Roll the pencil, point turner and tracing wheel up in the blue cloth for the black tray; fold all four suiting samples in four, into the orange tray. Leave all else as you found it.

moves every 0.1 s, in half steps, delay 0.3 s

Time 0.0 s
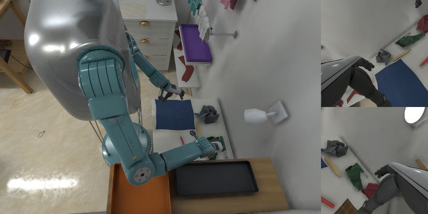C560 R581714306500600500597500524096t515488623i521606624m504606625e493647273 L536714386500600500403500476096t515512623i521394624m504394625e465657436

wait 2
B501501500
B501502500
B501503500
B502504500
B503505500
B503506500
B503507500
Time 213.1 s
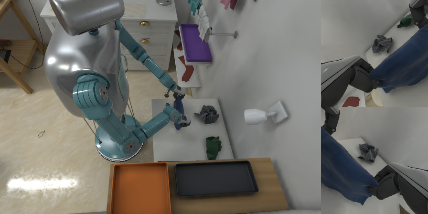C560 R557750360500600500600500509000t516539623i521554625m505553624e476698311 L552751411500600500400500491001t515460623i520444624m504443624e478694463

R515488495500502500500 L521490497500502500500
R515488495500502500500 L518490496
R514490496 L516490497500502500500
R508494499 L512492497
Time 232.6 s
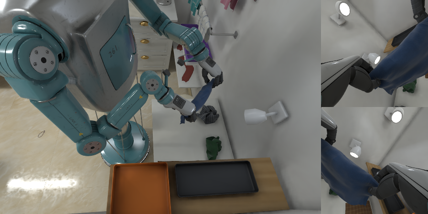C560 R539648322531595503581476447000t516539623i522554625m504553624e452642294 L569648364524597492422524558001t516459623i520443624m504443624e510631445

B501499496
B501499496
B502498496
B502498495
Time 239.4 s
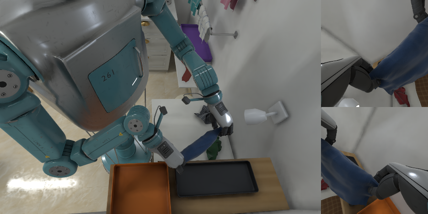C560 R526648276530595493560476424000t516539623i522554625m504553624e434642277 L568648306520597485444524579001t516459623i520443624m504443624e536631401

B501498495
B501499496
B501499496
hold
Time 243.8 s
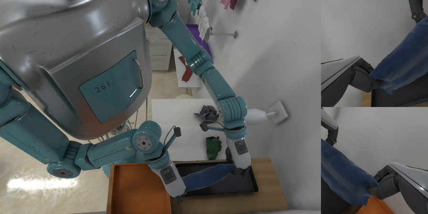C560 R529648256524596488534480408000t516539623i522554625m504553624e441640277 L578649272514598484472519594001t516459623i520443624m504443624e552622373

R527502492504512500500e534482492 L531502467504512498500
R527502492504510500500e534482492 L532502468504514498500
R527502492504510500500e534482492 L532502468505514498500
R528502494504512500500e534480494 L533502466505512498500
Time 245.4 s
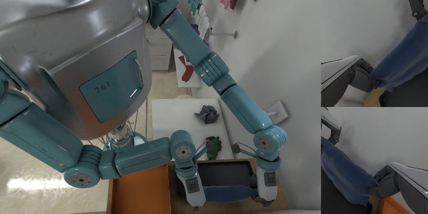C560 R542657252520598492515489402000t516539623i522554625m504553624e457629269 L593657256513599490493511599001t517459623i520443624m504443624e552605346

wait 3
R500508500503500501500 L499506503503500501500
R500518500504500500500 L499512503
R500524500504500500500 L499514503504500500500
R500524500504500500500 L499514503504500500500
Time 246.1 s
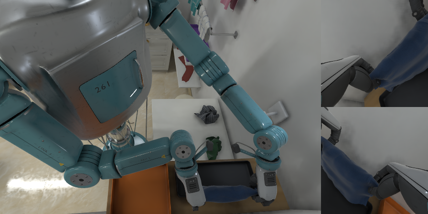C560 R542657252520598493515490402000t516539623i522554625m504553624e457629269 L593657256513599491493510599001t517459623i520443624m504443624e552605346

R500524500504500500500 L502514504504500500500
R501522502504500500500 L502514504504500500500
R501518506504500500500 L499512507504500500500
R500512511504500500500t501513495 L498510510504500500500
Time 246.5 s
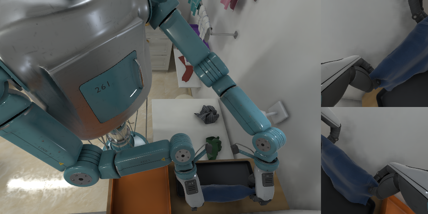C560 R542662252520598496515493401000t516539623i522554625m504553624e457630270 L593660257513599494493507600001t517459623i520443624m504443624e551604344

R498510514504500500500e502498499 L499512513504500500500
R498508516e501496493 L499512513504500500500
R499508513503500501500e503496492 L499512513
R499510512505500502500e502498495 L499510513503500501500
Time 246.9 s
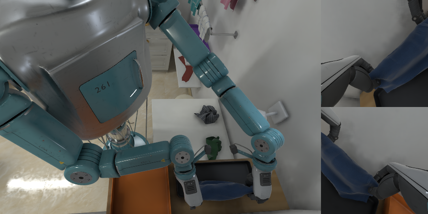C560 R542666255520598500515497401000t516539623i522554625m504553624e456631271 L593663259513599498493503600001t517459623i520443624m504443624e551605344

R499510512e502500499 L500510515504500500500
R499508513503500501500 L499510513
L499508507503500501500
R499502503502500499500
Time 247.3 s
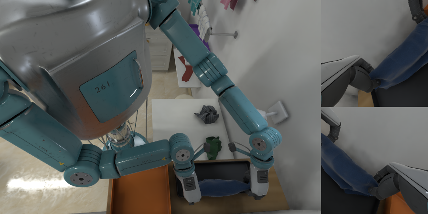C560 R542667257519598502515499401000t516539623i522554625m504553624e457630270 L593665262513599500493501600001t517459623i520443624m504443624e552607347

R500500500
hold
hold
hold
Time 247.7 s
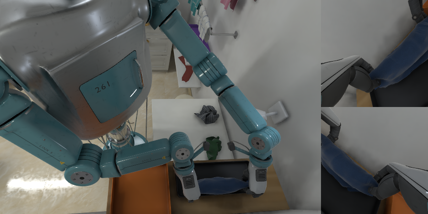C560 R542668259519598503515500401000t516539623i522554625m504553624e456631270 L593666263512599501493500600001t517459623i520443624m504443624e552607347

R499502507 L499500507
R499504513e503496497 L499502513502500499500
R499504518503500501500e504494494 L499504518
R499502518e504496494 L499504518503500501500
R497504519503500501500 L498506516
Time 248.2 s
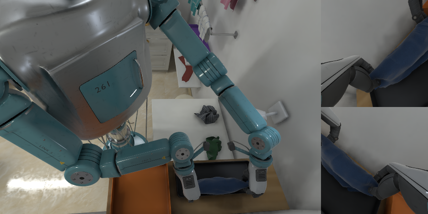C560 R542669260519598503515500401000t516539623i522554625m504553624e457630270 L593666264512599501493499600001t517459623i520443624m504443624e552608349

R498504516503500501500 L500504515503500501500
R499504518504500500500 L498504516
R499504518e504496498 L499504518503500501500
R499504518e504494494 L499506518
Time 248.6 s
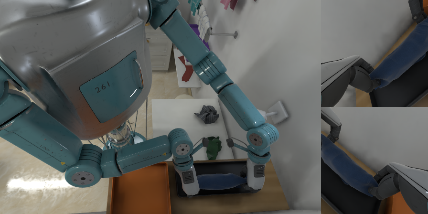C560 R541669264518598505515502401000t516539623i522554625m504553624e457630270 L593667267512599503493498600001t517459623i520443624m504443624e553610352

R498504516e505494496 L498506516
R499504518e504496498 L498508516
R499504518e505496498 L499508518
R499506518e505496498 L499506518
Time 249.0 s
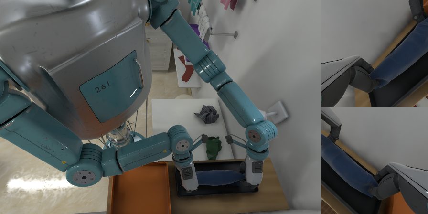C560 R541670267518598506515503401000t516539623i522554625m504553624e458629270 L592668271512599504493497600001t517459623i520443624m504443624e554611356

R498506516e504496498 L501506517
R499502512e504498498 L500504511
R500500504
hold
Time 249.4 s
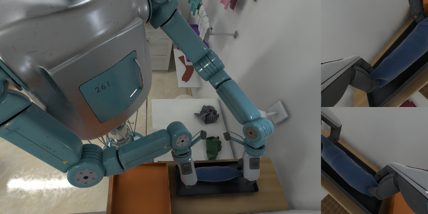C560 R541671271518598506515503401000t516539623i522554625m504553624e459629270 L592669274512599504493497600001t517459623i520443624m504443624e554613360

hold
hold
R500504500 L500504500499500498500
R500508500497500499500 L500510500497500499500
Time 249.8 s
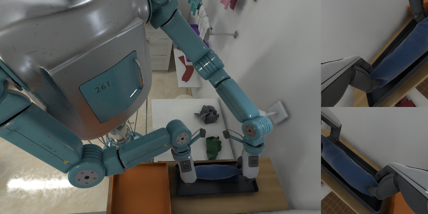C560 R541671272518598506515503401000t516539623i522554625m504553624e459629270 L592670275512599504493497600001t517459623i520443624m504443624e555614360

R500508500 L498512501
R501508502497500499500 L500512500496500500500
R499508503496500500500 L500512500
R499510503 L501512502497500499500
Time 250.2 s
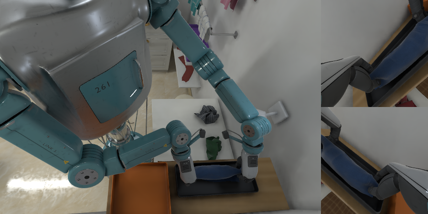C560 R541672272519598505515502401000t516539623i522554625m504553624e459629270 L592672275512599503493498600001t517459623i520443624m504443624e554614361

R500508500 L500510500
R499508498 L499510498
R501506497 L498510496
R500506496 L501510497
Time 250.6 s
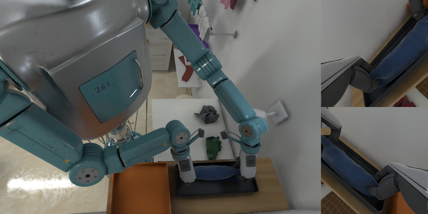C560 R541674272519598503515500401000t516539623i522554625m504553624e459629271 L592674275513599501493500600001t517459623i520443624m504443624e553615361

R499504498
L500502500
hold
hold
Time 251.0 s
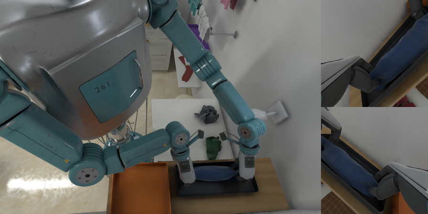C560 R541675271519598503515500401000t516539623i522554625m504553624e458629271 L592675275513599501493500600001t517459623i520443624m504443624e553616360

hold
R501500497t501512496 L501502497
R500500496t500505498i499498498m500503500 L500502496t500498499i501502499m500498500
R502502495t500490500i499511500m500514501 L500502496t499512501i501490501m500489501
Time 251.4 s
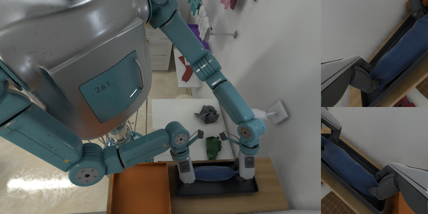C560 R541675271519598503515500401000t516539623i522554625m504553624e458629271 L592675275513599501493500600001t517459623i520443624m504443624e553616360

R502502495t499480501i499520500m500521501 L500502496t499521502i501482501m500483501
R500500496t499478502i500520501m500518501 L499500494t499522502i500481501m500485501
R499498494t499486501m500511500 L499498494t499514501i500489500
Ri500504500 L500500496
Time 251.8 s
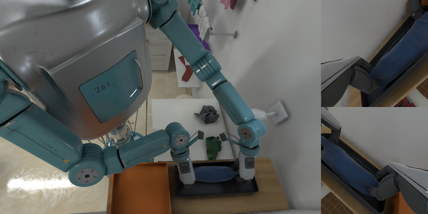C560 R541676270519598503515500401017t516532623i521563625m504565625e458629270 L592676274513599501493500600019t516468623i521435625m504433625e553615359

R500500496 L500500496
R500502496 L500500496
R499500494 L502500495
R500500496 L502500495
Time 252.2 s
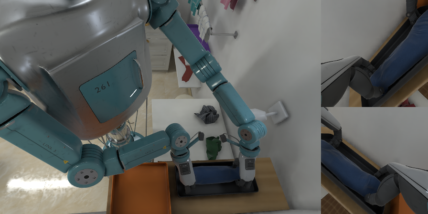C560 R541676269519598503515500401042t515518624i521575625m504575625e458629270 L592676273513599501493500600042t515482624i521424625m504425626e552615358

R502500495 L500500496
R502500495 L500500496
R500500496 L500500496
hold
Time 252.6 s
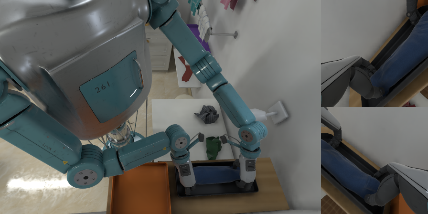C560 R541676268519598503515500401043t515518624i521575625m504576625e458629269 L592676272513599501493500600042t515482624i521424625m504425626e552614356

L499500498
hold
R500500500
Rt500498500i500503500m500503500 Lt500502500i500498500m500498500
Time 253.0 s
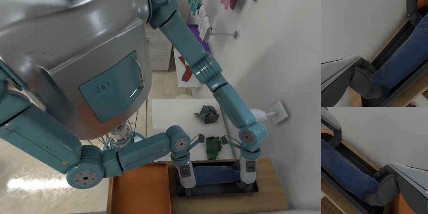C560 R541676268519598503515500401043t515518624i521575625m504576625e458629269 L592676271513599501493500600042t515482624i521424625m504425626e552614355

R501500497t500495500i500506500m500506500 L501500497t500506500i500494500m500494500
R499498494 L499498494
R500498491 L500498491
R501498493 L501498493
R500494496 L501494497
R500488500 L500488500
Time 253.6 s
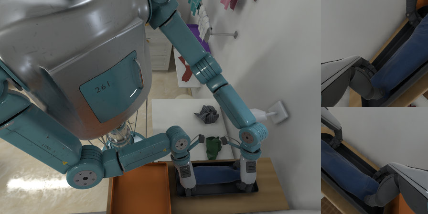C560 R541675267519598503515500401052t515514624i521580625m504581625e458629269 L592675270513599501493500600052t515487624i521419625m504419626e552613354

R501484502 L501486502
R501484502 L501486502
R500484500 L500484500
R500484500 L500482500
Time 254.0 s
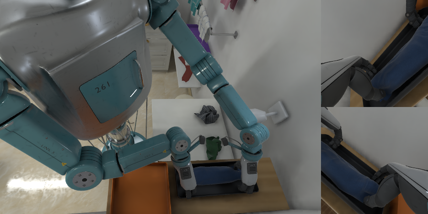C560 R541673266519598503515500401053t514513624i521581625m504581625e458629268 L592674270513599501493500600054t515488624i521419625m504419626e552613354

R501476502497500499500 L501474502498500501500
R500466504496500500500 L500466504496500500500
R500462504496500500500 L500462504494500501500
R500460504496500500500e509488492 L500462504
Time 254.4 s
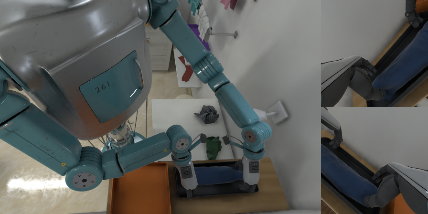C560 R541670266519598503515500401053t514513624i521581625m504581625e458628267 L592670270513599501493500600054t515488624i521419625m504419626e553612356

R500460504496500500500 L500462504496500500500
R499464503496500500500 L499464503496500500500
R499478503 L499478503
hold
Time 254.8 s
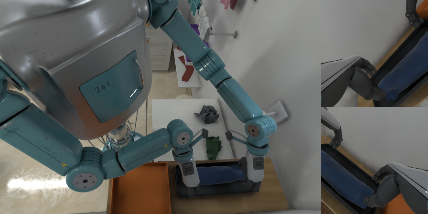C560 R541662267520598499515496401053t514513624i521581625m504581625e460626266 L592662271513599497493503600054t515488624i521419625m504419626e555612360

hold
hold
R493492514497496499500t501504500i500495500m500495500 L490492517496498502500t500495500i500505500m500505500
R487486530496490500500t501506500i500497500m500499500 L479484538495498504500t501494499i500503500m500502499
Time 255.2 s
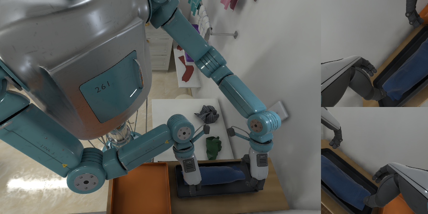C560 R541658267520598498515495401053t514513624i521581625m504581625e461625266 L592658271513599496493505600054t515488624i521419625m504419626e556612362

R481482537496488500500t500503500i500498500m500498500 L476482550495496504500t500497500i500502500m500502500e510514568
R479484538496488500500t500502500i500499500m500499500 L473484549495496504500t500498500i500501500m500501500
R473494538496488500500t500507499i500495499m500496499 L470494550495494504500t500493500i500505500m500504500
R466502541497488499500t500501500i500499500m500499500 L467502554496492506500t500499500i500501500m500501500
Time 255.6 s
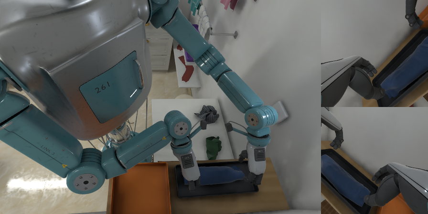C560 R539656272520598497521493402046t515517624i521578625m504579625e460626266 L589655277511599493491508599046t515483624i521422625m504422625e557614371

R460506544497488499500t500507499i500496500m500498500e478514499 L464506557498492505500t500493499i500505499m500503499
R460506544498490501500t500497501i500502501e479510498 L467506554498492505500t500503500i500499500m500499500
R475504527498494501500t500497500m500499500e487506501 L480504533499494503500
Ri500502500 L492502512
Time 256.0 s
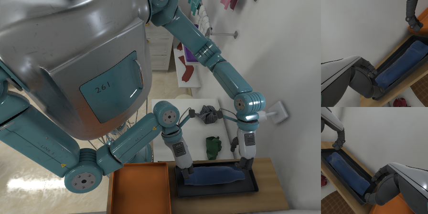C560 R532655281522598496529490405041t515521624i521575625m504577625e456629267 L582655288508599491486510598040t515480624i521425625m504424625e556618385

hold
Rt500499500
B499501500
B493506504
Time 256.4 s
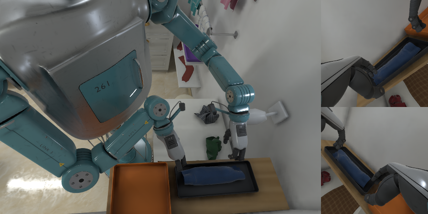C560 R529656284521598496532489406043t515518624i521576625m504576625e454630267 L579656293507599490483511598044t515482624i521424625m504423625e555619390

B483516510
B471526517
L500498511 B464533521
B462534522
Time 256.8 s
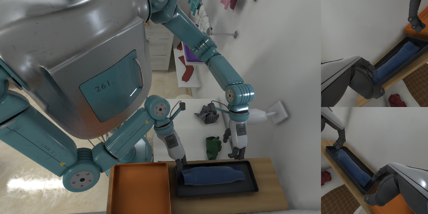C560 R529656288521598497533490406044t515517624i521576625m504576625e455630271 L579656297507599491482510598044t515482624i521424625m504423625e554619396

B466531519
B475523514
B487512508
hold
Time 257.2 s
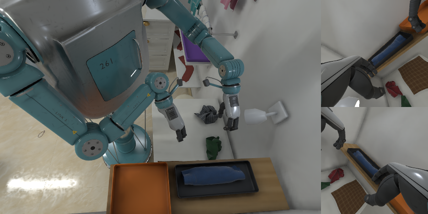C560 R530655316522598497539489408044t515517624i521576625m504576625e457630292 L579656328508599491476511596044t515482624i521424625m504423625e548619423

hold
hold
hold
hold
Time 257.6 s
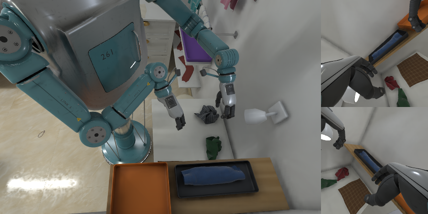C560 R530656321522598498540489409044t515517624i521576625m504576625e457630297 L579656334508599491474511596044t515482624i521424625m504423625e547619429

hold
hold
R501502497500498500500 L500502500
R501514497499488503500 L494512511501496502500
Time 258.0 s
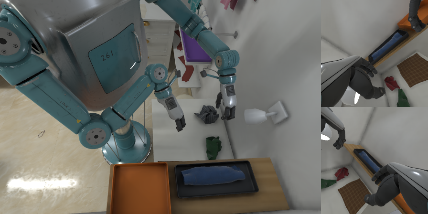C560 R530656321522598498540489409044t515517624i521576625m504576625e457630297 L579656334508599491474511596044t515482624i521424625m504423625e547619428

R500528496496478506500 L489522525502494504500
R499534492494472507500 L486528528502492504500
R500536491496470506500 L486530528500492504500
R500536491496472506500 L486530528500492504500
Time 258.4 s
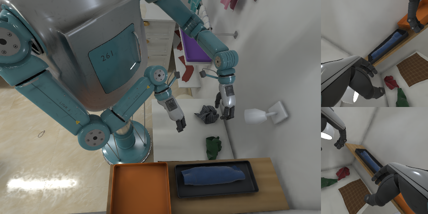C560 R530660320519598498550489414044t515517624i521576625m504576625e456630294 L578659337507599492471510595044t515482624i521424625m504423625e546619431

R499536494496472506500 L486530528502494505500
R501534493496470506500 L487530530502494505500
R500532491496472506500 L486528528502492504500
R500520496498484505500e496492482 L490518517
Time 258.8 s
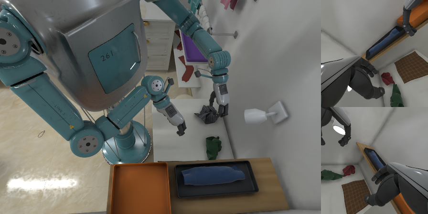C560 R529666319515599498565489425044t515517624i521576625m504576625e451630289 L575664342504600493467508594044t515482624i521424625m504423625e542621436

hold
R500500500
R500502500500500500500
hold
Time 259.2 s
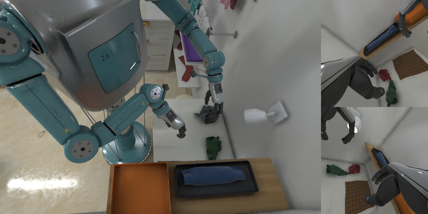C560 R530671317512599498575490434044t515517624i521576625m504576625e450628285 L573668346503600494463507593044t515482624i521424625m504423625e540622440

R500500500
Re483520521
Re468538542
Re463544556
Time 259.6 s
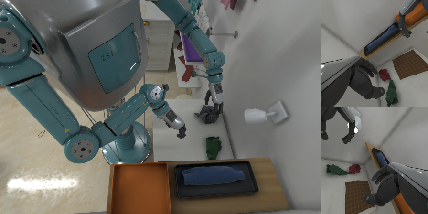C560 R529671317512599498575490434044t515517624i521576625m504576625e450628285 L573668346503600494463507593044t515482624i521424625m504423625e540622440

Re464542562
R500500500e466538567
Re468532571
Re470526576
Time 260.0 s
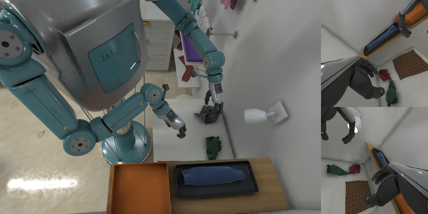C560 R530671318512599499575490434044t515517624i521576625m504576625e443637296 L573668346503600494463507593044t515482624i521424625m504423625e540622440

Re479518557
hold
hold
hold
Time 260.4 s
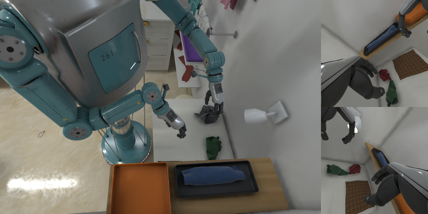C560 R529671318512599499575490434044t515517624i521576625m504576625e438642310 L573668346503600494463507593044t515482624i521424625m504423625e540622440

hold
hold
R500504500 L500504500
R500512500e498512501 L500510500e500510500
R500520500e499522503 L500520500e500522500
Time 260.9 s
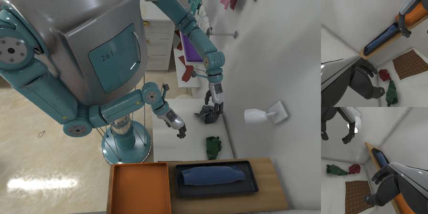C560 R530671318512599498575490434044t515517624i521576625m504576625e438642311 L573668346503600494463507593044t515482624i521424625m504423625e540622440

R500528500e498530501 L500528500e500530500
R500534500e500536500 L500534500e502536499
R500542500e499542498 L500542500e500542500
R500550500e497544499 L500550500e499546498
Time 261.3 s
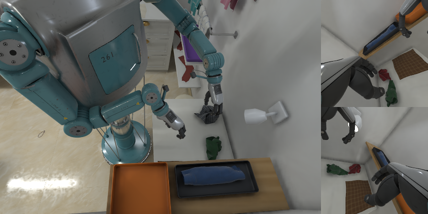C560 R530675317512599499575490434044t515517624i521576625m504576625e437646311 L573672346503600494463507593044t515482624i521424625m504423625e540626440

R500552500e496544500 L500554500e497546499
R500548500e498544501 L500548500e499544498
R500544500e500544500 L500544500e500544500
R500542500e500544500 L500542500e502544499
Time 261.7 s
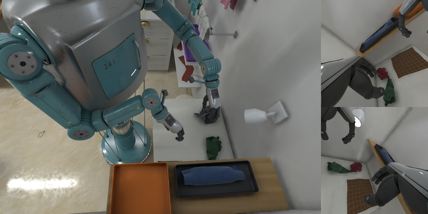C560 R530683317512599498575490434044t515517624i521576625m504576625e437655311 L573681346503600494463507593044t515482624i521424625m504423625e540635440

R500544500e499544498 L500544500e502544499
R500540500e501544497 L500540500e502542499
R500542500e500544500 L500542500e502544499
R500544500e500544500 L500544500e502544499
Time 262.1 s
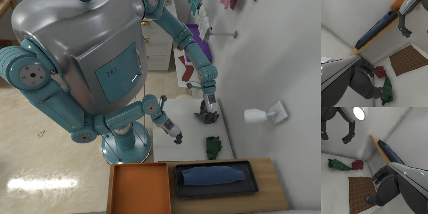C560 R529694317512599498575490434044t515517624i521576625m504576625e437664311 L573692346503600494463507593044t515482624i521424625m504423625e540645440

R500544500e500544500 L500544500e502544499
R500540500e501544497 L500540500e503542501
R500542500e501544497 L500544500501500502500e503544501
R500542500e502544499 L501544502e503544501
